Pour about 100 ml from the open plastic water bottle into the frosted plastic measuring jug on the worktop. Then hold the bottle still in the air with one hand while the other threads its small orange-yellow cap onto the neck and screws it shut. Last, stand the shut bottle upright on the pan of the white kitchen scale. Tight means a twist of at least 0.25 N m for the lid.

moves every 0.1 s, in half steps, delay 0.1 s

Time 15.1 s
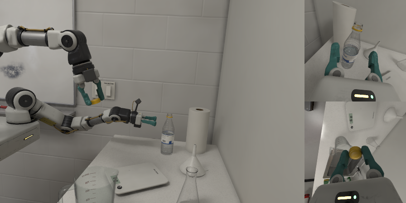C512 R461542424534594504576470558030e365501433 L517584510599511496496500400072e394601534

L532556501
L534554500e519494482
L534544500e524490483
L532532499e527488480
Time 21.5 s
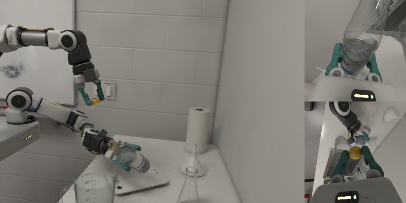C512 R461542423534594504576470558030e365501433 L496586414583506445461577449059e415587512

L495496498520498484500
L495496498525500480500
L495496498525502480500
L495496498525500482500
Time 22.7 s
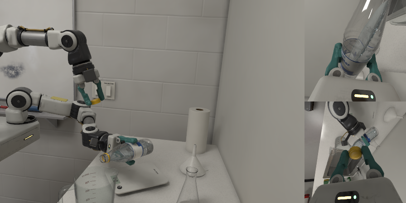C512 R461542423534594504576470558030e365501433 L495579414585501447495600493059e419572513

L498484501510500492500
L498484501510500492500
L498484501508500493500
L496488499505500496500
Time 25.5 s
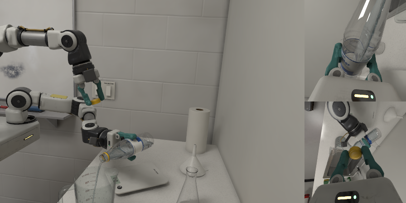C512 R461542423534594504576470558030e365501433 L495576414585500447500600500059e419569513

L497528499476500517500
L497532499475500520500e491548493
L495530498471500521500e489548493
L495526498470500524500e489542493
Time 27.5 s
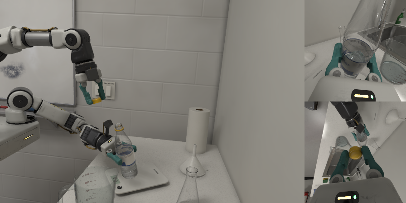C512 R462541424528596504575476561030e368502434 L489586421580510441441529425059e410593518

R511506513495484532500 L418500519473500520500
R509516512494484530500 L419498517476500517500e462526535
R505520507496488525500 L434498511481500513500e472514527
R501516504497492516500 L454498508487502511500
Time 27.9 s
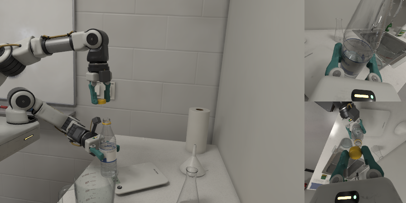C512 R465543428504600501571497570030e386514432 L471587425579510439438504421059e400600527

R498510501499496509500 L475498503
hold
hold
hold
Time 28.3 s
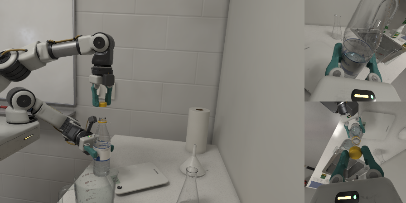C512 R465545428500600500570500572030e389516431 L468587426578511438438500422059e399601528

hold
hold
hold
R498498501 L497500499
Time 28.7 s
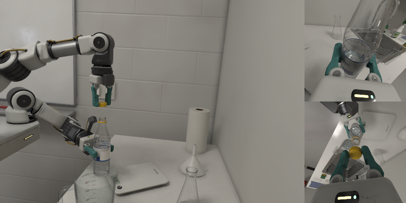C512 R465545428500600500570500572030e389516431 L468587426578511438438500422059e399601528

hold
hold
hold
hold
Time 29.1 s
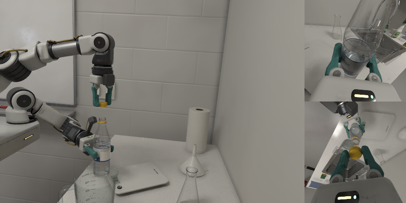C512 R465545428500600500570500572030e389516431 L468587426578511438438500422059e399601528

R496498499
hold
hold
R496516499499500498500
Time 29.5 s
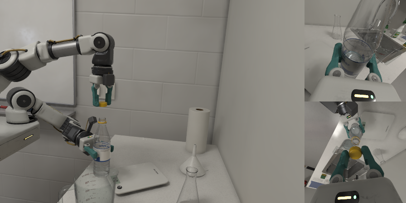C512 R465545428500600500570500572030e389516431 L468587426578511438438500422059e399601528

R496534501499500496500
R497540503
R497536503499500496500
R496530501
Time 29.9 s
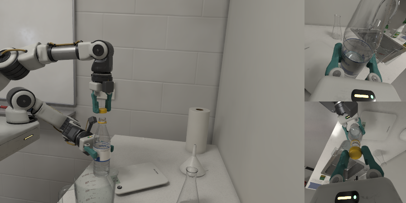C512 R465553429502600500570499572030e386515435 L468587426578511438438500422059e399601528

R497522499
R497512499
hold
hold
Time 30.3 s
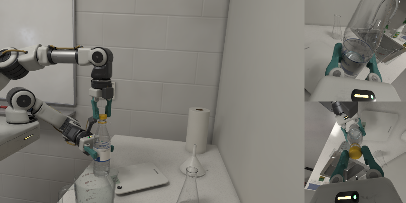C512 R465556429502600499570499572030e385515436 L468587426578511438438500422059e399601528

hold
R496498499500496500500
R497500499500488500500
R497500499498482501500
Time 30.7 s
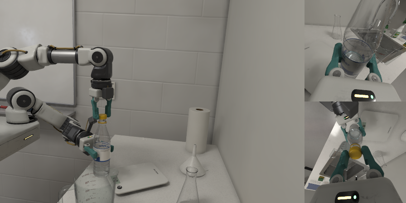C512 R465556429502600499567499574030e385515436 L468587426578511438438500422059e399601528

R497500499498482501500
R496500499500482500500
R496500499500480500500
hold
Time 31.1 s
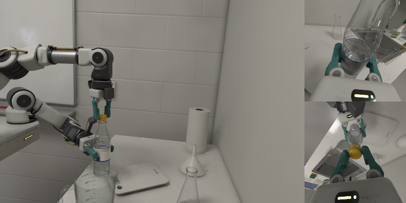C512 R465557429502600499556500583030e385514435 L468587426578511438438500422059e399601528

R497500499500504500500
R497500499502514499500
R497500499502518499500
R497500499500520500500
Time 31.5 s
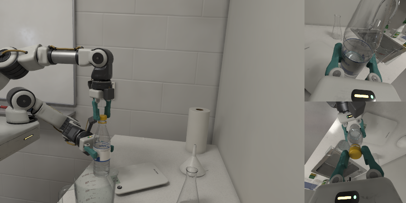C512 R465557429502600499561499579030e385514435 L468587426578511438438500422059e399601528

R497500499500520500500
R496500499499518498500
R496500499499518498500
R496498499500520500500
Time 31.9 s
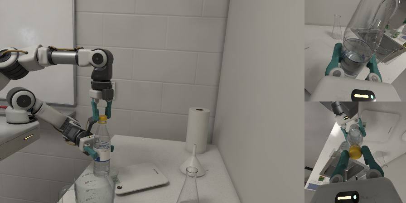C512 R465557429502600499572499570030e385515436 L468587426578510438438500422059e399601528

R497500499502520499500
R497500497502520499500
R497500497500518500500
R497498499500516500500
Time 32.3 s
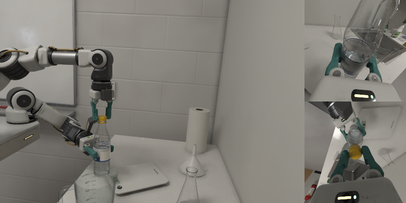C512 R465557429502600499581499559030e385515437 L468587426578511438438501422059e399601528

hold
hold
R497498499499522498500
R497500499501548497500
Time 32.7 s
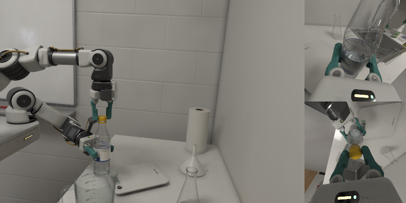C512 R465557429502600499586499551030e386516437 L468587426578511438438501422059e399601528

R497500499501576497500
R497500499501598497500
R497498499501608497500
R497498499503610497500
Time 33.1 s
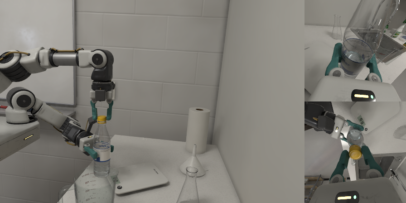C512 R465558429502600499599498488030e386517439 L468587426578511438438501422059e399601528

R499500498503610497500
R497500499503610497500
R497498499503610497500
R497498499503610497500
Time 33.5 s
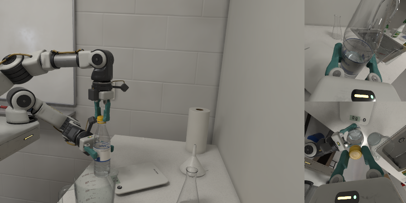C512 R465558429502600499561498421030e387520441 L468587426578511438438501422059e399601528

R499498496503610497500
R499500496501610497500
R497500499501610497500
R497498499503610497500
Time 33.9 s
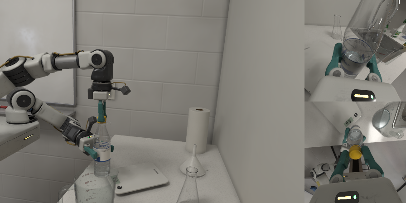C512 R465558428502600499486499401030e388522443 L469587426578511438438501422059e399601528

R497498499503610497500
R497498497504610499500
R497498497503610497500
R497500499501610497500
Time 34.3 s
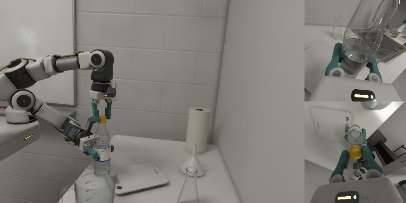C512 R465558428502600499419501441030e388525444 L469587426578511438438501422059e399600528

R497498499501598497500
R497498499501586497500
R497498499501572497500
R497498499501560497500
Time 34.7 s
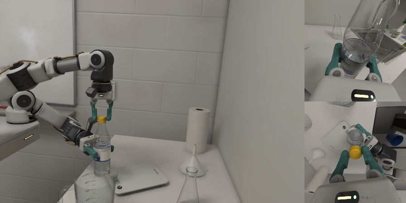C512 R465558428502600499400502502030e389527445 L469587426578511438438500422059e399601528

R497498499501546497500
R497498499501538497500
R497498499501532497500
R497498499501528497500
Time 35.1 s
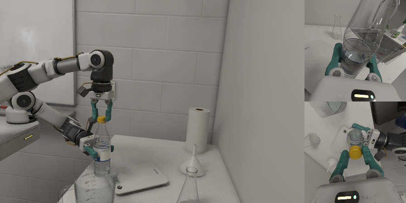C512 R465558428502600499405502531030e389527446 L469587426578511438438500422059e399601528

R497498499499524498500
R497498499499520498500
R497498499501520497500
R497498499501520497500
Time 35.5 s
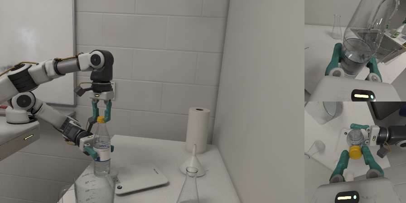C512 R465558428502600499411502546030e389528446 L469587426578511438437500422059e399601528

R497498499499520498500
R497498499499518498500
R499498498502514499500 L496498501500498500500
R497498499500498500500 L497496499500500500500
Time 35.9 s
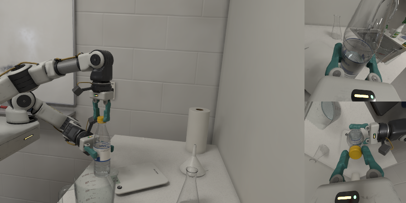C512 R465558428502600499417502555030e389528447 L468587426577511437437500422059e399601528

hold
R496498499499496498500
hold
hold
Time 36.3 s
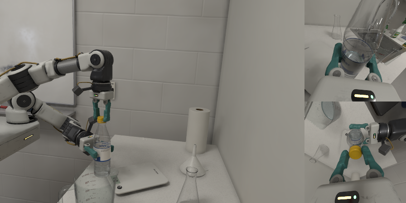C512 R465558428502600499416503554030e389528447 L468587426578510438437500422059e399601528

R497500499500516500500 L497498499
R497500499500532500500
R497498499502526499500
hold
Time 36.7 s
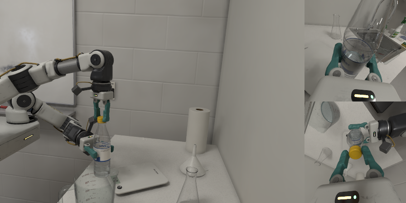C512 R465558428502600498423502564030e389529447 L468587425577510437436500423059e399600528

hold
R496498499500504500520
hold
hold
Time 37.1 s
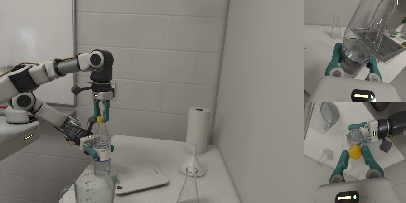C512 R465558428502600499425502566036e389529447 L468587426577510437437500423059e399600528

hold
hold
hold
R497480499
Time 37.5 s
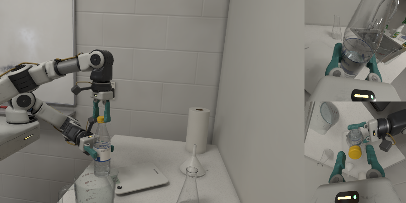C512 R465558428502600499425502566050e389529447 L468587426577511437437500422059e399600528

R497458497
R496444495499494496500
R494442494499488492500 L500498500
R491458493500480487500e478468497 L514498510500496500500
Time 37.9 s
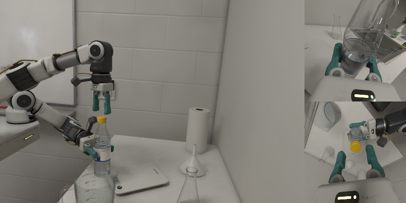C512 R464548428504600498423505563050e389525443 L469587426577511437437500422059e399600528

R491476493498472484500e466470512 L533498520500492500500
R490488491496468482500e463478520 L557498533503488501500
R490488491495468481500 L573498542503486501500
R490488491497468480500 L581498547501484502500
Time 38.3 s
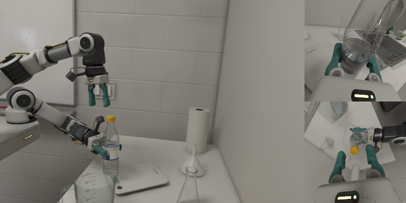C512 R463545426517598499412516545050e382519447 L480587432582512444443500418059e401598528

R490488491497468480500 L584498548500482500500
R488488491496468482500 L581500547500482500500
R488488491496470484500 L573504544501484502500
R491490493497478486500 L555514533503488501500
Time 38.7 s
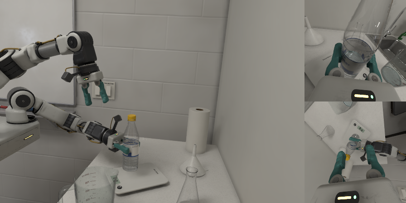C512 R461542425530595502407529523050e374515449 L497588442588513454453500412059e404595527

R494494496498486490500 L535522521502492499500
R495496498499492496500 L516530509500496500500
L503530501
R497498499500500500500 L497520499
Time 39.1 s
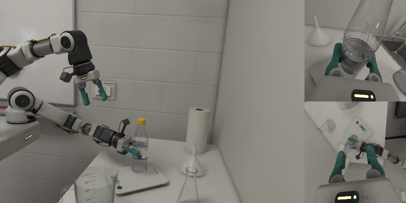C512 R461542424534594504407533516050e372514450 L503594445589513457456500410059e404597525

hold
hold
hold
hold
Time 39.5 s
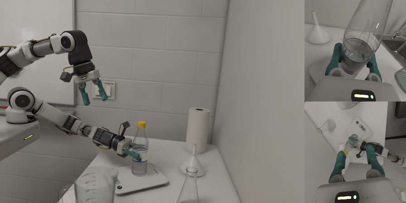C512 R461542424534594504407533517050e372514450 L503595445589513457456500410059e404597524

hold
L497496499
hold
hold
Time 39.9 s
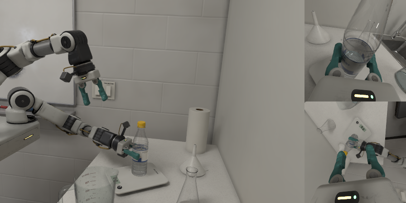C512 R461542424534594503407533517050e372514450 L503595445589513457456500410059e404597524

L497498499
L497504499
L497508499
L497508499
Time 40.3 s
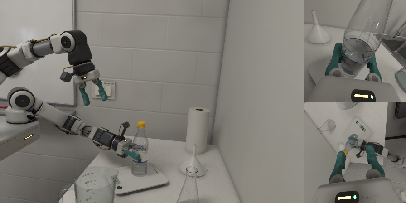C512 R461542424534594503407533517050e372514450 L503596445589513457456500410059e403598524

L496510499e501500502
L496510499e501496504
L497498499e501500497
hold
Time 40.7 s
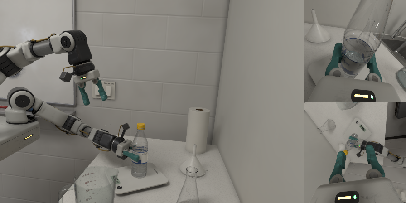C512 R461542424534594504407533517050e372514450 L502597445589513457456500410059e403598524

hold
hold
hold
hold
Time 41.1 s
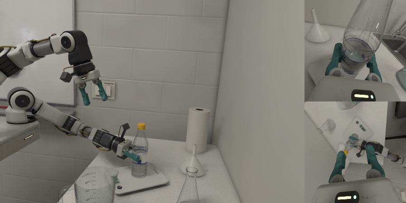C512 R461542424534594503407533517050e372514450 L503597444589513457456500410059e403598524

L497498499500500500513
hold
hold
hold
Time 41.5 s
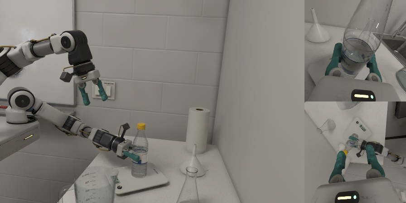C512 R461542424534594504407533517050e372514450 L503597444589513457456500410059e403598524

hold
hold
L496496501
L481494507
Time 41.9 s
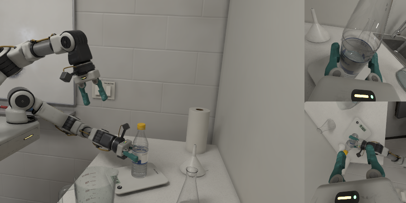C512 R461542424534594504407533517050e372514450 L502597445589513457456500410072e403598524

L465492515
L449490523
L442486528
L439478526
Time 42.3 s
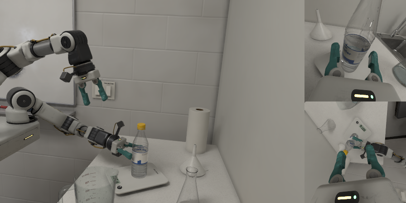C512 R461542424534594504407533517050e372514450 L493595449589513457457500410072e397600531

L441466526
L443448525
L447434524
L457438518
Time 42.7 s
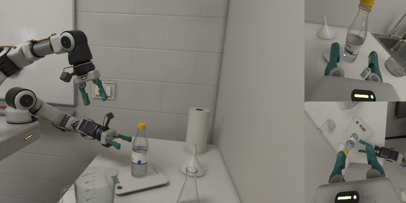C512 R461542424534594504407533517050e372514450 L482586455589513457457500410072e392598540

L468454512
L482474504
hold
hold
